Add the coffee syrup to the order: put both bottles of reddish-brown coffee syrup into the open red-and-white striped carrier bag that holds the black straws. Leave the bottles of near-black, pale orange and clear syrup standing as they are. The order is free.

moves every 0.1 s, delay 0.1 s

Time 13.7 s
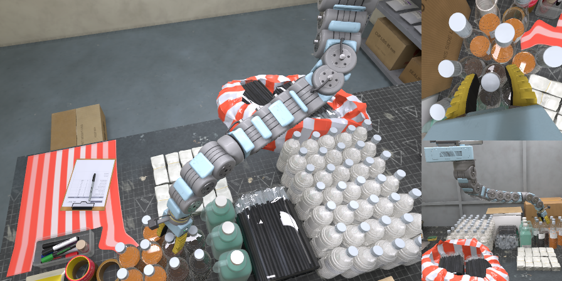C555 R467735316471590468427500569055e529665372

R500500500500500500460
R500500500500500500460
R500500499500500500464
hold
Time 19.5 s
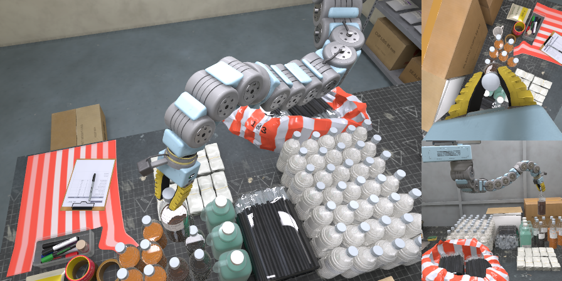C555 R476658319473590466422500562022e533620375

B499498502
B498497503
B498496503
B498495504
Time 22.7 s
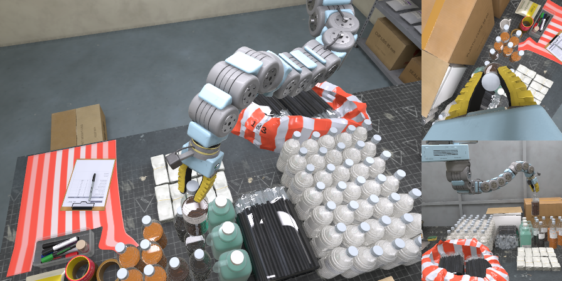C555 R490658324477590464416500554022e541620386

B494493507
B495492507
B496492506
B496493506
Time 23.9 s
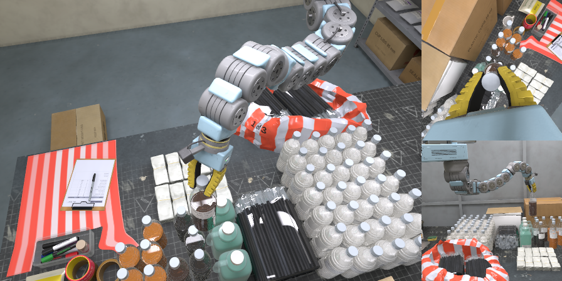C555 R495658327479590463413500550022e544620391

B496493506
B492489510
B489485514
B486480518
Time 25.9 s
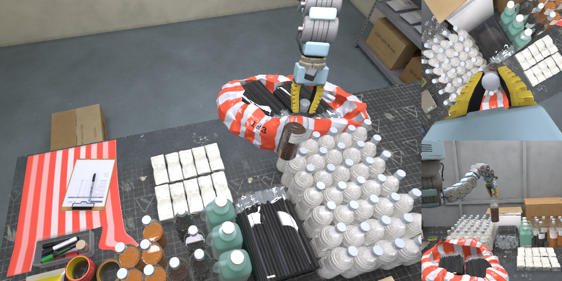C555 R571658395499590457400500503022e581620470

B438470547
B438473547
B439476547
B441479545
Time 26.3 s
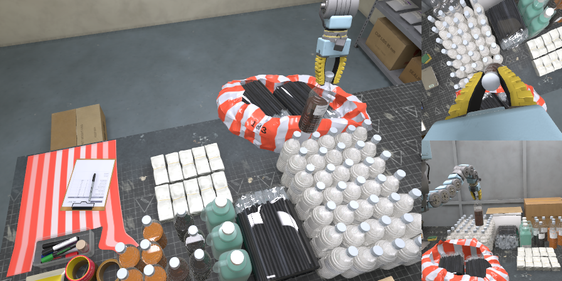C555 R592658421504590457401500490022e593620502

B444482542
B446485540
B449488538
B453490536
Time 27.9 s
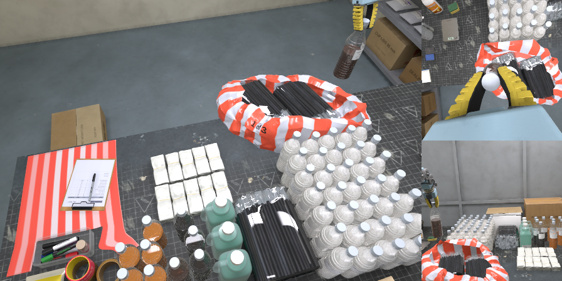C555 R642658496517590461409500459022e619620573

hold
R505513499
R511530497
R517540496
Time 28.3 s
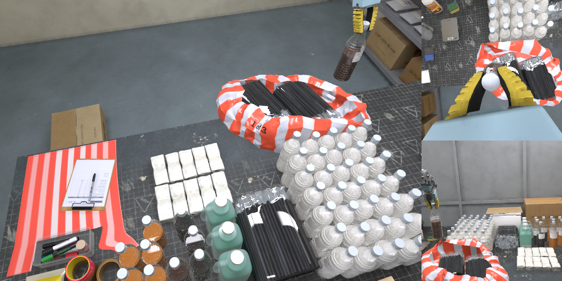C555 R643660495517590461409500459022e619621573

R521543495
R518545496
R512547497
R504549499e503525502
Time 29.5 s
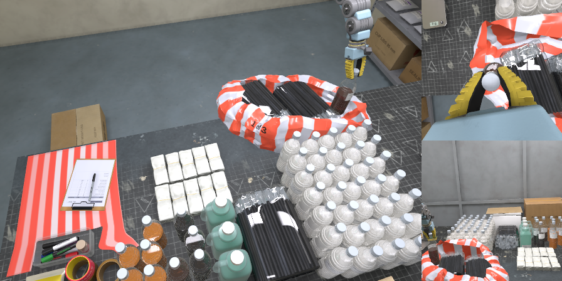C555 R658720497518590461409500459022e628651575

R499529500
R499523500
R500515499
R500509500
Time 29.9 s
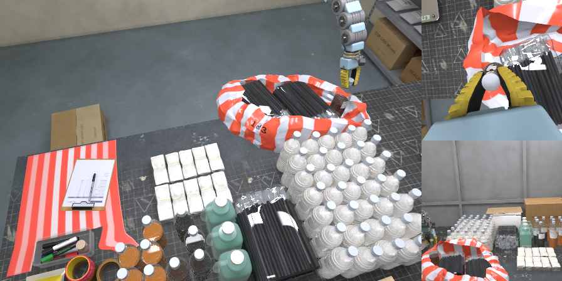C555 R658733497517590461409500459022e628657573

R500504499
R499502500
hold
hold
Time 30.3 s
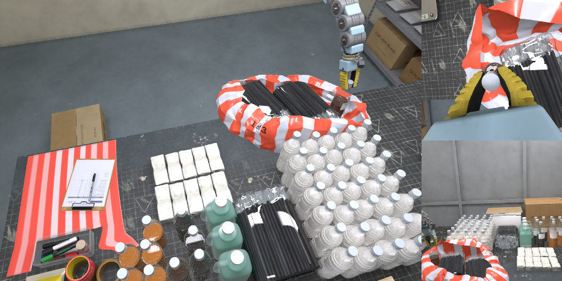C555 R658734496518590461409500459022e628657572

hold
R500504501500500500538
hold
R499503501
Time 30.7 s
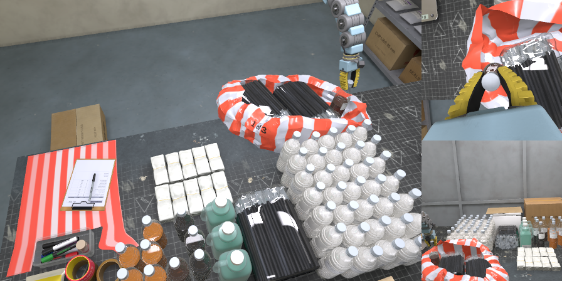C555 R658735496518590461409500459027e627657572

hold
hold
hold
R500499500
R500493501
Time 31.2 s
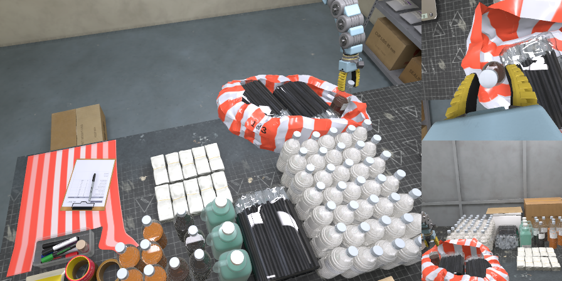C555 R658735496518590461409500459055e627658572

R499486502
R499475503e503487508
R498465505e503482511
R499459506e501483511
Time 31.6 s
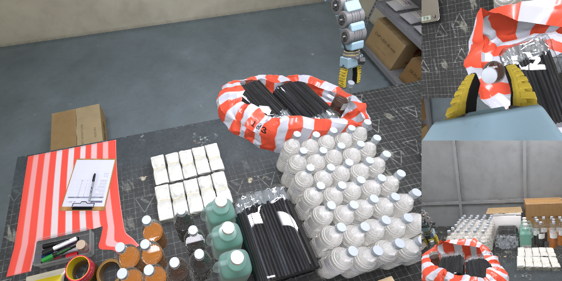C555 R658731497518590461409500459055e628655575

R497461505
R498471504501500501500
R499482503
R499492501
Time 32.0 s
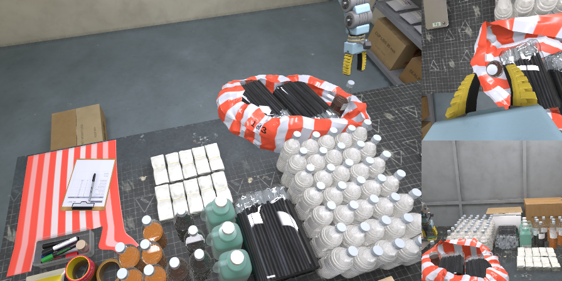C555 R657712500518590461409500459055e627649579

hold
R500500500
hold
hold
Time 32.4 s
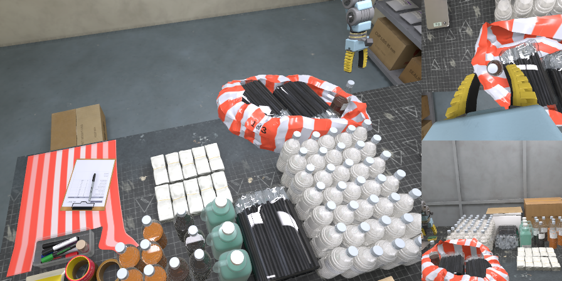C555 R657710500517590461409500459055e627648579

B502500498
B505500496
B509500493
B513501490
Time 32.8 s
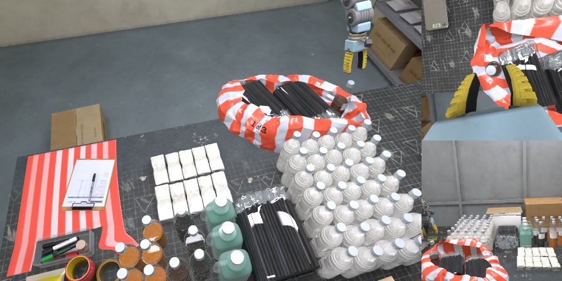C555 R655710498517590461408500460055e627648578

B517501487
B521500484
B525501480
B529503478
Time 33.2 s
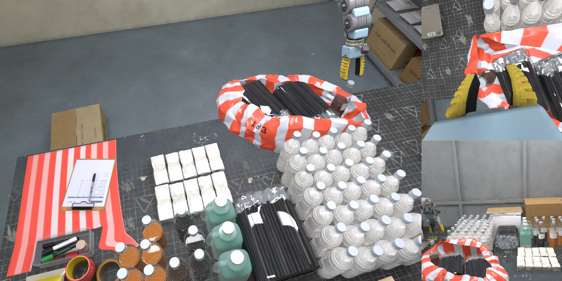C555 R648710486515590460407500464055e624648568

B533503476
B536503473
B539505470
B543507468
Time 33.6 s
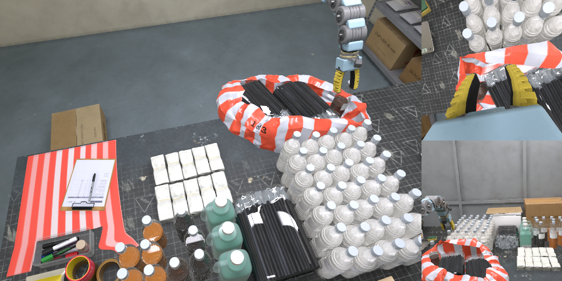C555 R636710465512590459404500472055e618648550

B547508466
B550510463
B553512461
B556514460
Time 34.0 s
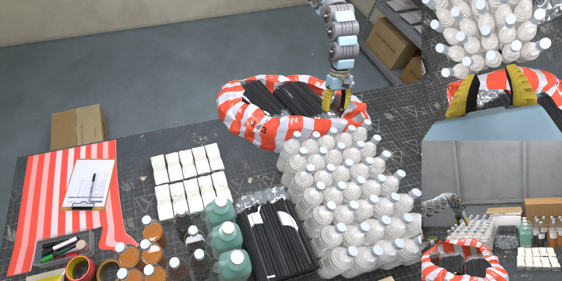C555 R621710441508590458402500481055e610648525

B558517458
B560520457
B562523455
B563526454
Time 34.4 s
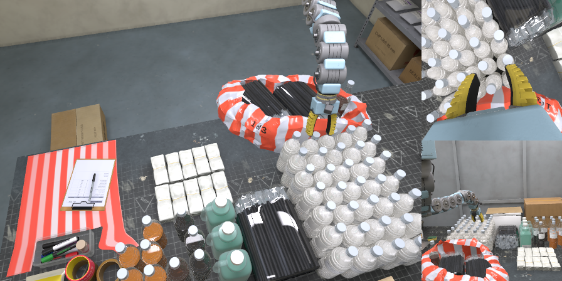C555 R600710410503590457400500494055e600648495

B563528454
B563531453
B564534452
B563537452
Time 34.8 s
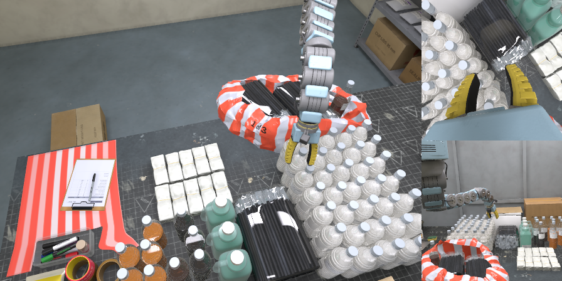C555 R573710375496590458401500510055e589648463

B561540452
B560541451
B558543452
B556545452
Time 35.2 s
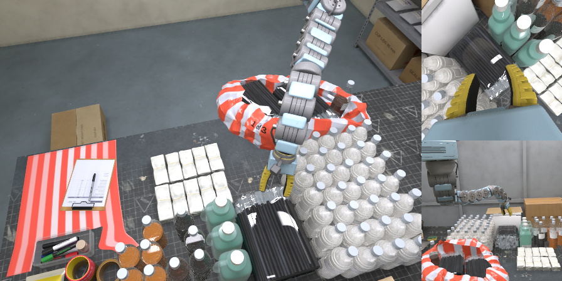C555 R548710348489590459403500525055e576648432

B553546453
B549547454
B546548455
B544547456
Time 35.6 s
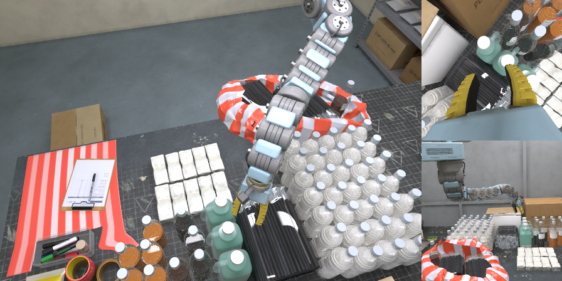C555 R526710327484590461408500539055e565648405

B541547457
B536546459
B533544461
B530543463
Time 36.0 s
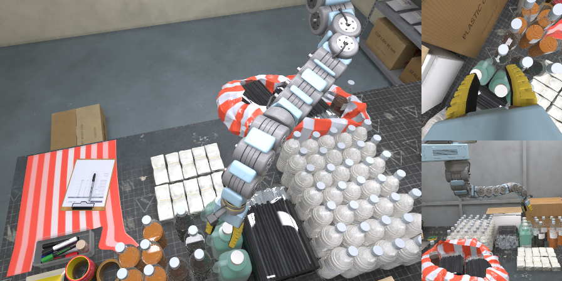C555 R507710312478590463414500551055e555648385

B526542465
B524539466
B521536469
B518533472
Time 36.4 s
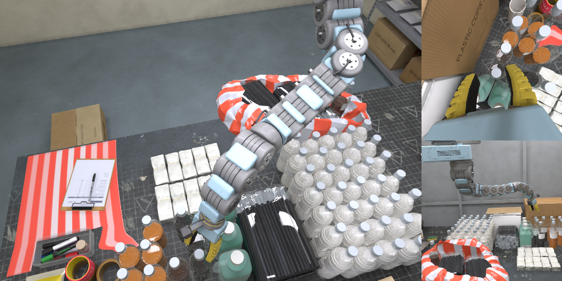C555 R491710304474590466420500560055e547648370

B516530474
B513528476
B511524479
B509520483
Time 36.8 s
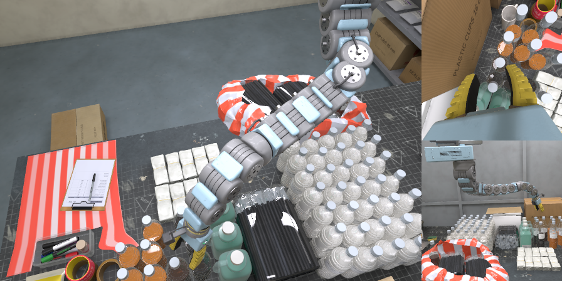C555 R483710300472591468424500565055e542648361

B507517486
B505514488
B504511491
B503507494
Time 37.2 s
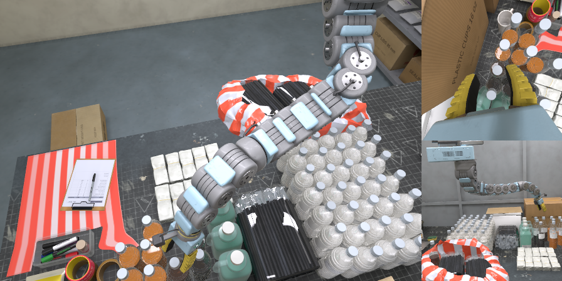C555 R477710298471590469428500569055e539648356

hold
hold
hold
hold
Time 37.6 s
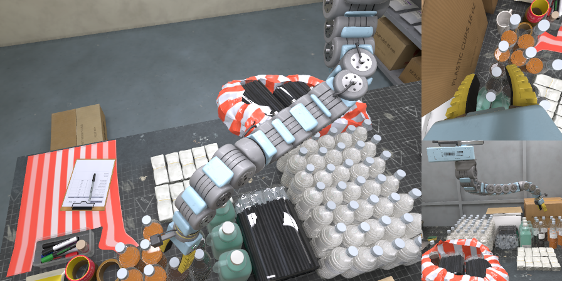C555 R476710298470590469428500570055e538648355

R497517502500498500500
R494533503499496501500
R494539503499496501500
R496537499499496501500
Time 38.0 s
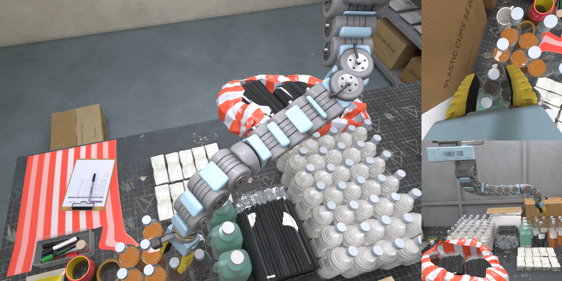C555 R474720299471590468426500567055e537652356

R495531497
R497526498
R498517497
R499511498499500500500
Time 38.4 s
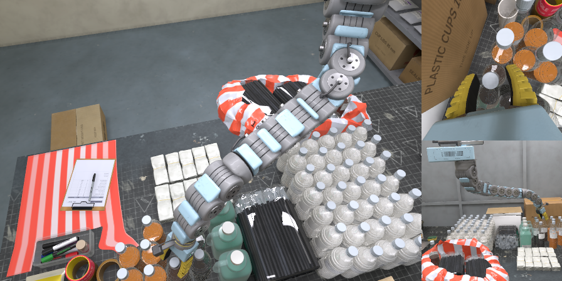C555 R473733298471590467424500565055e533658355

hold
R500502500
hold
hold
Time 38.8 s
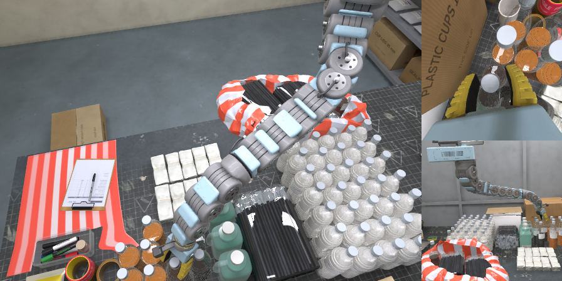C555 R472735298471590466424500565055e532659355

hold
hold
hold
R501501501
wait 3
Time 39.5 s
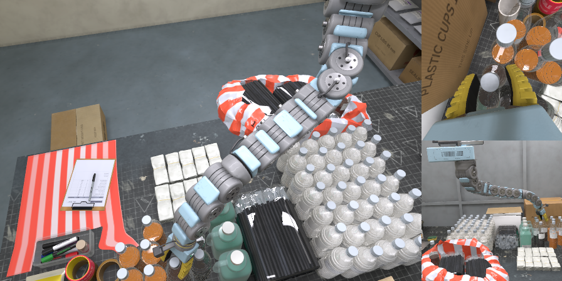C555 R473736298471590466424500565055e532659355

hold
R500500500500500500460
R500500500500500500460
R500500500500500500460
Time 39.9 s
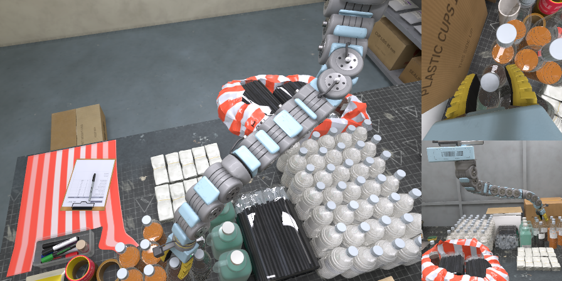C555 R473735298471590466424500565050e532659355

R500500500500500500460
R500500500500500500475
hold
hold
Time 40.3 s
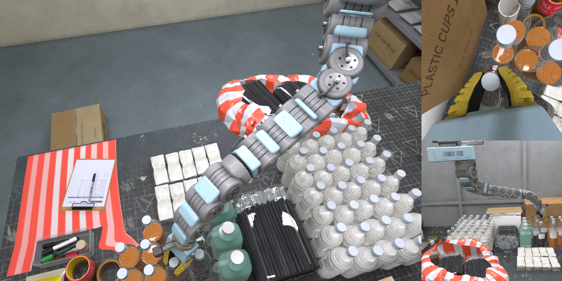C555 R472735298471590466424500565023e533659355

hold
R500490500
R500476500
R498459497e504480498
R498448498
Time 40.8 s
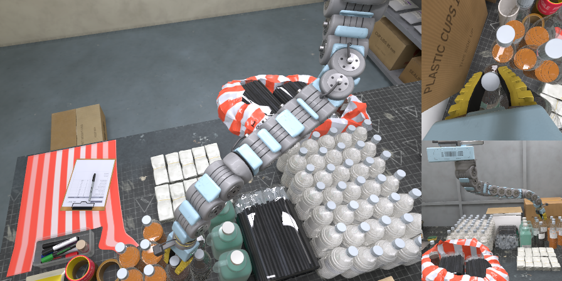C555 R473731298472590467424500565023e533658356

R500446498
R500449499
R498448499
R498448499
